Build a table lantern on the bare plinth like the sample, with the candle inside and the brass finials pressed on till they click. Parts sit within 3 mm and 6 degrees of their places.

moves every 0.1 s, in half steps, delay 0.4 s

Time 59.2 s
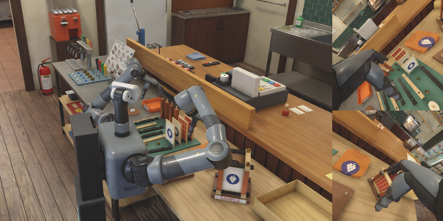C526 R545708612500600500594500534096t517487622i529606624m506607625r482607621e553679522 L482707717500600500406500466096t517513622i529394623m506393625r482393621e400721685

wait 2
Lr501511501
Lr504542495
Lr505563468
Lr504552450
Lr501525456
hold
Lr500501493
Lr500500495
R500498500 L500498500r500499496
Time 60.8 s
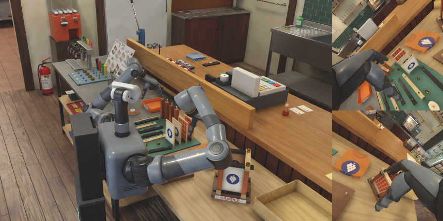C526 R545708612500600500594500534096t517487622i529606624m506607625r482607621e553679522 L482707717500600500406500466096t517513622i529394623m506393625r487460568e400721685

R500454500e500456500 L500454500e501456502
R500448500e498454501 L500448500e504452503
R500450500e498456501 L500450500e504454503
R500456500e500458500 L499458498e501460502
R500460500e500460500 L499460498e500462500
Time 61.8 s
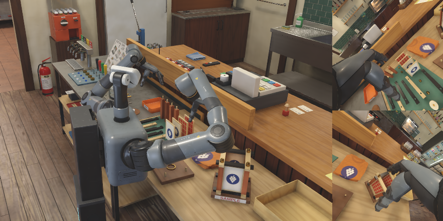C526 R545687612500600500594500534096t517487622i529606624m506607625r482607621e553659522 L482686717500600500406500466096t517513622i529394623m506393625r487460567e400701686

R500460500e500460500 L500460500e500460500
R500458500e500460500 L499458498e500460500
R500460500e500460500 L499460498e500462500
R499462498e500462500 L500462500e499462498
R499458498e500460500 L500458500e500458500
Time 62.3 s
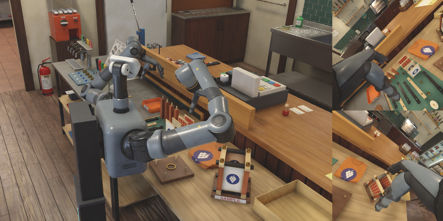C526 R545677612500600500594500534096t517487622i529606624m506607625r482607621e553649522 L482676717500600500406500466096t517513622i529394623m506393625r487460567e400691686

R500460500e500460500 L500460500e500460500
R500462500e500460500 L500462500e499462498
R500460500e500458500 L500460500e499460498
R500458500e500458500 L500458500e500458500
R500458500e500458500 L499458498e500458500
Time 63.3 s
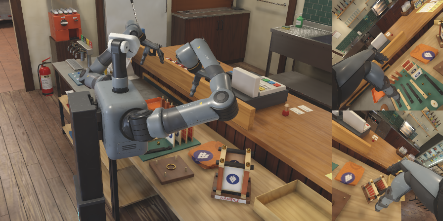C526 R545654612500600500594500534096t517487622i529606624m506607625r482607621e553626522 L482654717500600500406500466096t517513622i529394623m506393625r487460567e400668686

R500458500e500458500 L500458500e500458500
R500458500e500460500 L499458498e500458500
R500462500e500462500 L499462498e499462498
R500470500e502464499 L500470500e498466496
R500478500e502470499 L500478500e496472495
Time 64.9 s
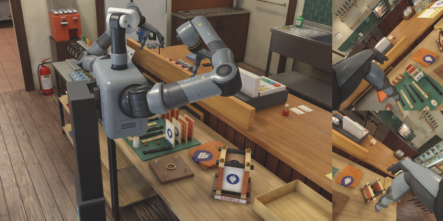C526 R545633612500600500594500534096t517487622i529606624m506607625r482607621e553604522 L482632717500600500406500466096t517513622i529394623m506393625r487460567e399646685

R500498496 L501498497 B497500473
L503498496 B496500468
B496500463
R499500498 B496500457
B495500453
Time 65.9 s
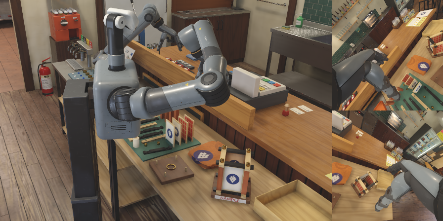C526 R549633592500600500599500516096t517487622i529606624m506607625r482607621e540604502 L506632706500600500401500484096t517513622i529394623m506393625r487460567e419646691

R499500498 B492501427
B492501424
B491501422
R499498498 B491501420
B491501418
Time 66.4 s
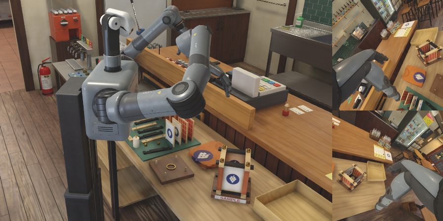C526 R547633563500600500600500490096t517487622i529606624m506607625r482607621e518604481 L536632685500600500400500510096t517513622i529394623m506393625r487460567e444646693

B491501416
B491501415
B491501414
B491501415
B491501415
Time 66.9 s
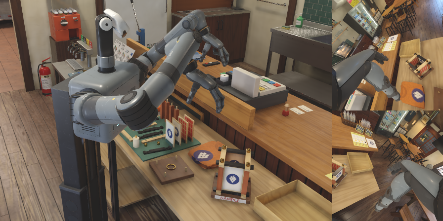C526 R537633535500600500593500464096t517487622i529606624m506607625r482607621e484604462 L559632655500600500407500536096t517513622i529394623m506393625r487460567e476646687

B491501415
R498500501 B491501416
B491501418
B491501420
B491501422
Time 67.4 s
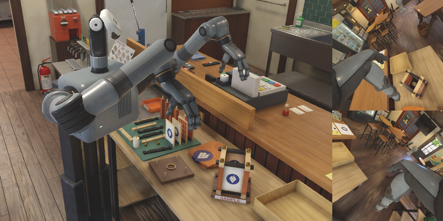C526 R517633506500600500577500436096t517487622i529606624m506607625r482607621e442604454 L576632613500600500423500564096t517513622i529394623m506393625r487460567e507646670

B492501424
B492501428
B493501430
B493501434
B493501437
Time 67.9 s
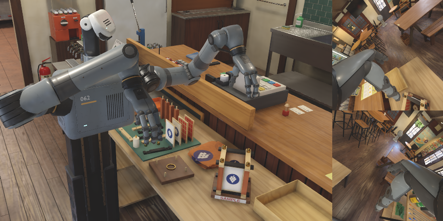C526 R486633485500600500551500414096t517487622i529606624m506607625r482607621e402604460 L577632566500600500449500586096t517513622i529394623m506393625r487460567e530646645

B494501443
B495501447
L501500502 B495501451
R503500501 B495501456
L501500502 B496501462
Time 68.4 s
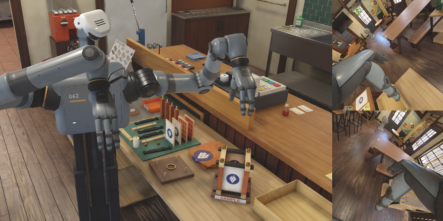C526 R459633477500600500527500404096t517487622i529606624m506607625r482607621e371604474 L568632531500600500473500596096t517513622i529394623m506393625r487460567e543646619

B497501467
B497501471
L503500501 B497501477
B498501483
R503500501 L502500504 B499501489
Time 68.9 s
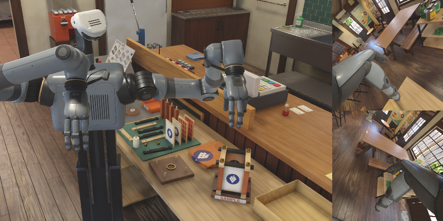C526 R441633475500600500510500401096t517487622i529606624m506607625r482607621e352604488 L557632511500600500490500599096t517513622i529394623m506393625r487460567e548646600

hold
B498501502
B493500510
B486500521
B480500534
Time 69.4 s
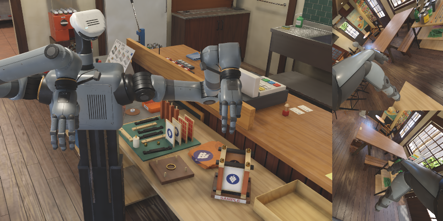C526 R433633475500600500503500400096t517487622i529606624m506607625r482607621e345604496 L552632503500600500496500600096t517513622i529394623m506393625r487460567e548646591

R502494513 B473499545
L503498514 B467498555
B462498563
B458497569
R499500503 L497498504 B453496574
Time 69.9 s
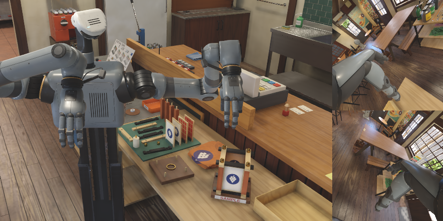C526 R439633482500600500509500400096t517487622i529606623m506607625r482607621e349604498 L556632516500600500491500600096t517513622i529394623m506393625r487460567e548646601

B449495579
L496496506 B447495581
B445495582
B443494583
B443494583
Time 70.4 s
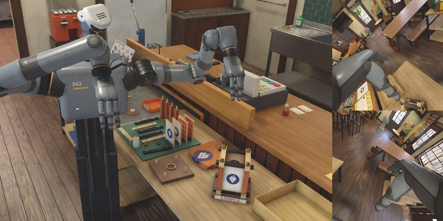C526 R460633511500600500532500405096t517487622i529606623m506607625r482607621e367604505 L566633572500600500468500595096t517513622i529394623m506393625r487460567e538646649

B444494581
B445494576
B448495571
B450495567
B454496562
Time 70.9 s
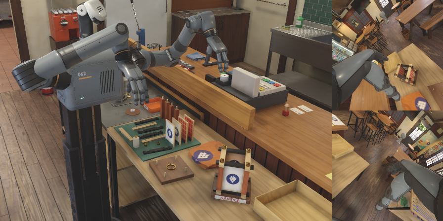C526 R476633557500600500559500420096t517487622i529606623m506607625r482607621e389604521 L558632648500600499440500580096t517513622i529394623m506393625r487460567e508646711

L499500494 B458496556
B463497549
B469497542
L503500492 B474498533
R503502492 B480498524
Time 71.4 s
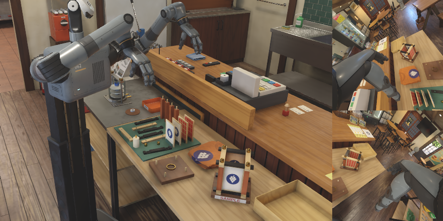C526 R476633599500600500579500439096t517487622i529606623m506607625r482607621e403604541 L530632708500600499421501561096t517513622i529394623m506393625r487460567e464646757

L505500493 B487498514
R503502492 L505500493 B494498506
L507500492
hold
hold
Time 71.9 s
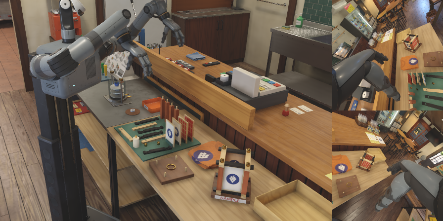C526 R471633621500600500587500451096t517487622i529606623m506607625r482607621e408604555 L509632737501600499413501549096t517513622i529394623m506393625r487460567e433646778

hold
hold
hold
hold
hold
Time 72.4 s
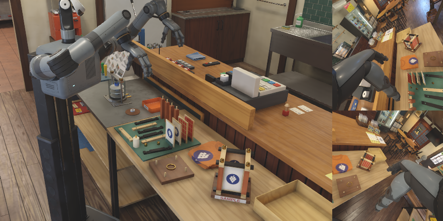C526 R471633620500600500587500451096t517487622i529606623m506607625r482607621e407604556 L510632736500600500413500549096t517513622i529394623m506393625r487460567e432646779

hold
R500500496 L501498497t500499500m500501500 B500500500
R496498487500502500500e483488493 L502492495500502500500t500494502i499506501m500506500
R492494470500506500500e466478485 L505492487500504500500t500489502i499511501m500512500
R485490443500512500500 L511524472500508500500t500486502i499511501m500512500
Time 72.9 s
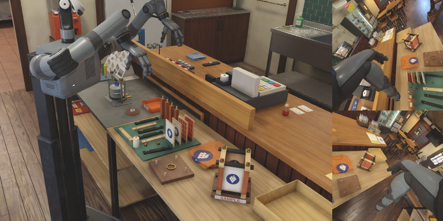C526 R471633621500600500587500451096t517487622i529606623m506607625r482607621e408604556 L509632737500600500413500549096t517513622i529394623m506393625r487460567e431646779

R479490417500516500500 L517560458500512500500t500489500i499512500m500512500
R475492399500520500500 L518584451500516500500t500491499i499512500m500512500
R472492393500520500500 L517594449500516500500t500491499i499511500m500512500
R467492396500520500500 L514598451500516500500t500489500i499511500m500512500e482518500
R463494398500522500500 L511600454499516498500t500487500i499511500m500512500e484516499
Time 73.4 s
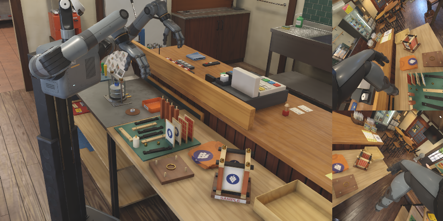C526 R469632612500600500584500446096t517487622i529606623m506607625r482607621e402601552 L511635733500600500415500552079t517500624i528406625m506405625r487460567e433645779

R458498400498522501500 L508598456499516498500t500489500i499511500m500511500e488514499
R454502402498522501500 L506600457500514500500t500490500i499505500m500505500
R452504401500520500500 L503600456500516500500t500498500i500504500m500504500
R450508402500520500500 L499600456499516498500t500498500
R447510406499522503500 L495600458499516498500t500499499i500503499
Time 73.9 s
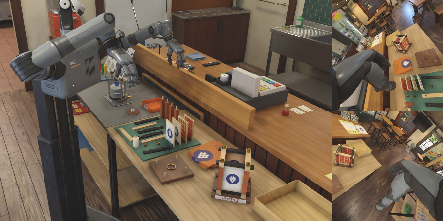C526 R460630583501600500572500430096t517487622i529606623m506607625r482607621e380604543 L515661719500600500424500565044t517484624i526424625m506424625r487460567e429650778

R442512408499522503500 L490600461499516498500t501489498i499507499m500506498r500500498
R439514412500520500500 L486600462500516500500t500499500i500501500m500501500r500501500e504506498
R438516415500520500500 L482602464498516501500t500493499i500503500m500504499r500500499
R434520414498520501500 L479602466497516499500t499504501i500496500m500497501r500500501
R432522415498520501500 L474600466499514498500
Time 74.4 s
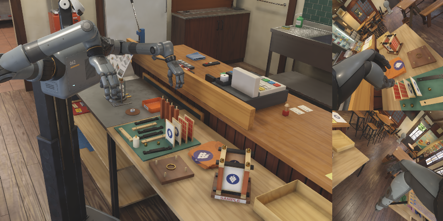C526 R446632557500600500556500417096t517487622i529606623m506607625r482607621e355605542 L515689707500600500435500576032t517478623i526430624m506429625r487460567e429654778

R431524418500520500500 L470598466500514500500
R428526422500520500500 L464598468500516500500
R427526424498520501500e445494542 L462598472499516498500
R426528427498520501500e454498538 L458596474499516498500
R427528433500518500500 L456596475500514500500
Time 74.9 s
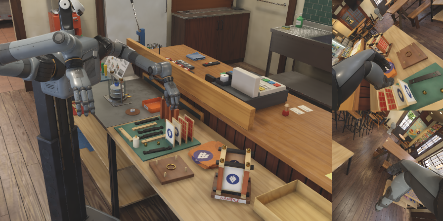C526 R428637533500600500540500408096t517487622i529606623m506607625r482607621e332603552 L509717697500600500447500585030t517476623i526430624m506430624r487460566e430658776

R433528439500516500500 L458598478500512500500
R452520457500512500500 L464600482498510501500
R469512473498508501500 L471602485498510501500
R488506488 L481600489
R497502499 L488592495499504498500
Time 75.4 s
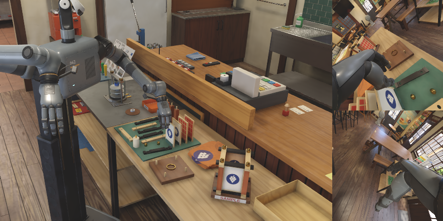C526 R408645514500600501523501403096t517487622i529606623m506607625r482607621e318601563 L498744689500600500460500592031t517477623i526429624m506430625r487460567e429668771

R501500502500500500500 L495568498
L498542501
L498520501
hold
hold
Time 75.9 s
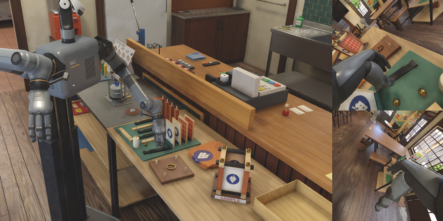C526 R403648509500600500518500402096t517487622i529606623m506607625r482607621e315600567 L493768686500600499466501594031t517477623i526429624m506429625r487460567e429679764

hold
hold
L503500501
L506502499
L509504496
L509506496503500501500
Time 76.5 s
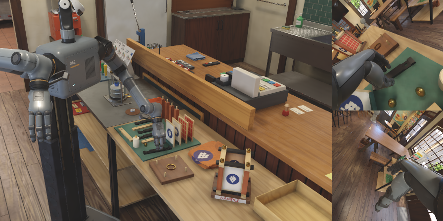C526 R403648509500600500518500402096t517487622i529606623m506607625r482607621e315600567 L492774686500600499466501594031t517477623i526429624m506429625r487460567e430681762

L508508498
L504510500500500500500
L500512500
L500512500
L500510500
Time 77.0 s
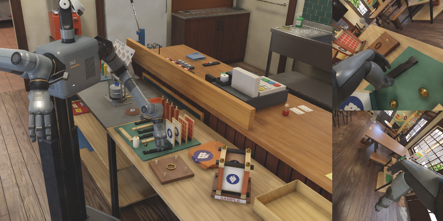C526 R403648509500600500518500402096t517487622i529606623m506607625r482607621e315600567 L494775685500600500466500594031t517477623i526429624m506429625r487460567e431682761

L500510500
L500512500
L500510500
L498500501
Lt500499500
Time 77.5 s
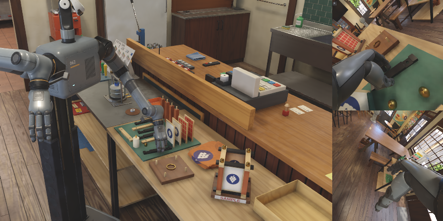C526 R403647509500600500518500402096t517487622i529606623m506607625r482607621e315600567 L494778685500600500466500594031t517477623i526429624m506429625r487460567e432683759

hold
hold
hold
hold
Lt500497500i500502500m500503500
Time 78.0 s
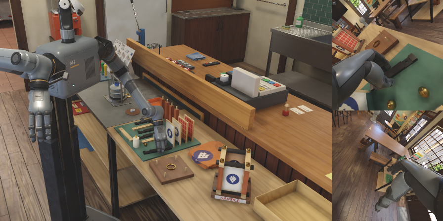C526 R403648509500600500518500402096t517487622i529606623m506607625r482607621e315600567 L494779685500600500466500594032t517477623i526429624m506430625r487460567e432683759

Lt500495500i500503500m500505500
Li500503500m500505500
Lt500495500i500503500m500505500
Lt500495500i500503500m500505500
Li500503501m500501500
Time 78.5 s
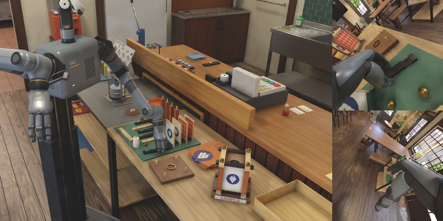C526 R402648509500600500518500402096t517487622i529606623m506607625r482607621e315600567 L494779685500600500466500594030t517477624i526430624m506431625r487460567e432683759

Lt500500499i500503501
Lt500500499i500505500
Lt500495499i500502499m500503499
Lt501490499i500503499m500505499r500500499
Lt501486497i500504498m500506498r500500497
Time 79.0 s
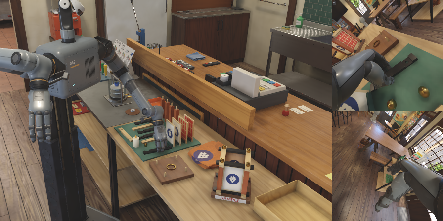C526 R402648509500600500518500402096t517487622i529606623m506607625r482607621e315600567 L494779685500600500466500594022t517473624i525434625m506435625r487460567e432683759

hold
Lt501487497i500505499m500506498r500500497
Lt501488497r500500497
Lr500500497
Lr500500497
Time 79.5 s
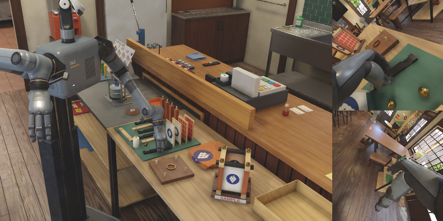C526 R402647509500600500518500402096t517487622i529606623m506607625r482607621e315600567 L494779685500600500466500594020t517472624i525435625m506436625r487460565e432683759

hold
Lr500499497
hold
L500498500
L500484500r500499498
L502464499
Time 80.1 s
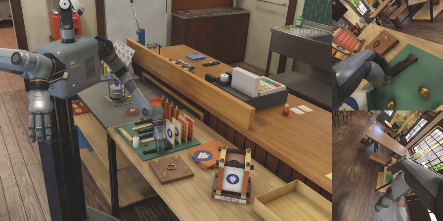C526 R403648509500600500518500402096t517487622i529606623m506607625r482607621e315600567 L494779685500600500466500594019t517472624i525436625m506436625r487460560e432683759

L501434497
L499412494500496500500
L502398486500488500500
L504402476501482502500
L507426463501472502500
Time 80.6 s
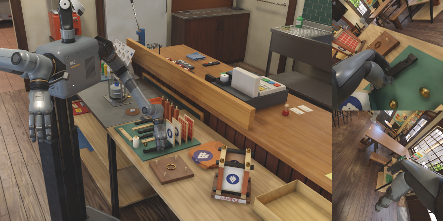C526 R403648509500600500518500402096t517487622i529606623m506607625r482607621e315600567 L494775685500600500466500594020t517472624i525435625m506436625r487458557e431682760

L510456457500464500500
L513480454499462498500
L514494455500462500500
L515500457500462500500
L517500458502464499500
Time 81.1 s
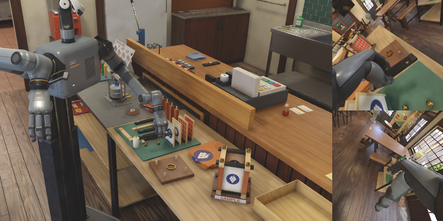C526 R402647509500600500518500402096t517487622i529606623m506607625r482607621e315600567 L495752681500600500456500590020t517472624i525435625m506436625r487458556e426679764

L519500462502462499500
L520500463499462498500
L521502465499462498500
L525500465502462499500
L527500469502464499500
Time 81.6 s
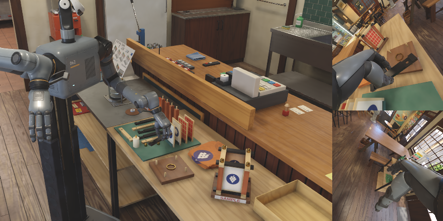C526 R403647509500600500518500402096t517487622i529606623m506607625r482607621e315600567 L499748668499600500425500566020t517472624i525435625m506436625r487458556e418695748

L528500471501462497500
L531500472501462497500e525510450
L533500473499462498500e549502472
L536500478500462500500e551500473
L537500480500462500500e551500468
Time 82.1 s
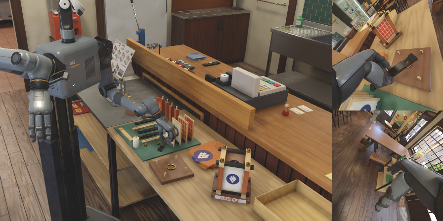C526 R402648509500600500518500402096t517487622i529606623m506607625r482607621e315600567 L505748659500600500406500535020t517472624i525435625m506436625r487458556e416703728

L539500479499462498500e551498464
L541504480501462497500e556492464
L541520480500462500500e561486466
L541540484500464500500e559484467
L531564491499474498500e540488467
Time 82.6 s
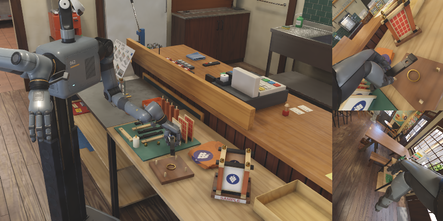C526 R403648509500600500518500402096t517487622i529606623m506607625r482607621e315600567 L514748652500600500400500499020t517472624i525435625m506436625r487458556e427705717

L520578495499484498500e529490477
L507568496e526492489
L501542502500498500500e515496499
L498518501
hold
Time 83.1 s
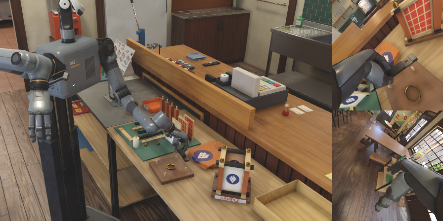C526 R402648509500600500518500402096t517487622i529606623m506607625r482607621e315600567 L524755647501600500405501468020t517472624i525435625m506436625r487458556e441701707

L500498500
hold
hold
hold
hold
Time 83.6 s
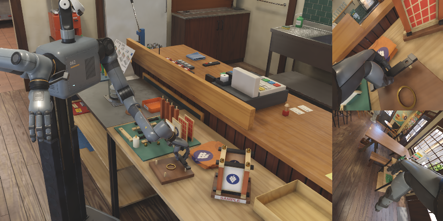C526 R403648509500600500518500402096t517487622i529606623m506607625r482607621e315600567 L526767646501600500407501464020t517472624i525435625m506436625r487458556e445700705

L499502494
L498502487t501489498i500506498m500507497r500499500
L499500489
hold
hold
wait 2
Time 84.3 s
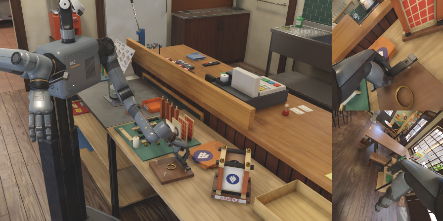C526 R403647509500600500518500402096t517487622i529606623m506607625r482607621e315600567 L526768645501600500407501464019t517472624i525435625m506436625r486458556e445700704

L496500506500498500500
L495500512
L495500509
hold
hold
hold
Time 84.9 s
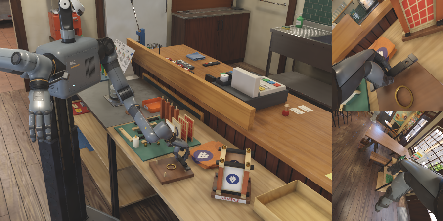C526 R403648509500600500518500402096t517487622i529606623m506607625r482607621e315600567 L525768645501600500407501463020t517472624i525436624m506437625r486457556e445700704

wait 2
L501500502498500501500
hold
L501500502499500503500
L501502502499500503500
L501504502499500503500
L500506500
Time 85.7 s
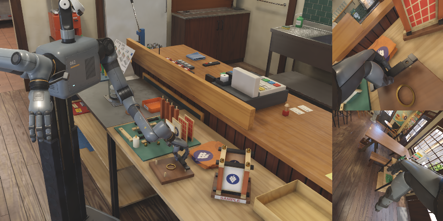C526 R403648509500600500518500402096t517487622i529606623m506607625r482607621e315600567 L525768646501600500407501463020t517472624i525436624m506437625r486457556e444701705

L500508500
L500506500
hold
hold
hold
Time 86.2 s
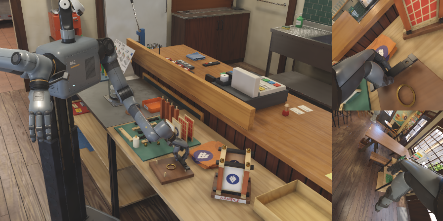C526 R403648509500600500518500402096t517487622i529606623m506607625r482607621e315600567 L525768646499600499407499463020t517472624i525436624m506437625r486457556e444700705

hold
L500506500
L500512500
L500518500
L500520500
L500518500
L498514501
